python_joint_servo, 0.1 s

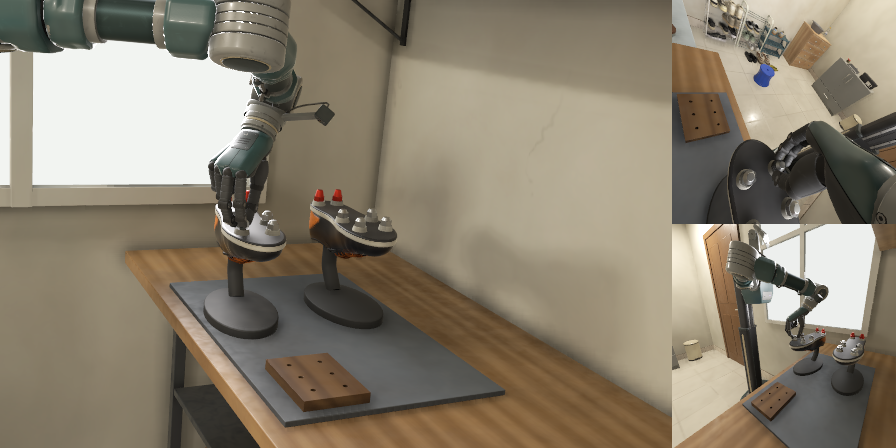R joints 94 54 -112 100 -75 105 26, 414 -278 203, 1 0 -100, -94 -34 -1, 12, tips 15 32 124, 24 60 125, 6 59 124, -10 42 56, -22 41 51. Torso joints 753. Base. Camera -385 -1273 533, 69 68 -25, 72 -69 10
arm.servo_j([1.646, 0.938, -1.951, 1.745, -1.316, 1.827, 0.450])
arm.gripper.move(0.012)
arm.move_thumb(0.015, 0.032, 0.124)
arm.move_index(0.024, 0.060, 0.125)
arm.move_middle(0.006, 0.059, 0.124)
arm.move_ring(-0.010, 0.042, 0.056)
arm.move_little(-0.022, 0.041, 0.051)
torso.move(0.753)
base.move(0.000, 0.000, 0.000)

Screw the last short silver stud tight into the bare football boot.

arm.servo_j([1.612, 1.013, -1.901, 1.666, -1.141, 1.737, 0.747])
arm.gripper.move(0.000)
arm.move_thumb(0.017, 0.046, 0.121)
arm.move_index(0.023, 0.054, 0.123)
arm.move_middle(0.005, 0.056, 0.122)
arm.move_little(-0.021, 0.041, 0.051)
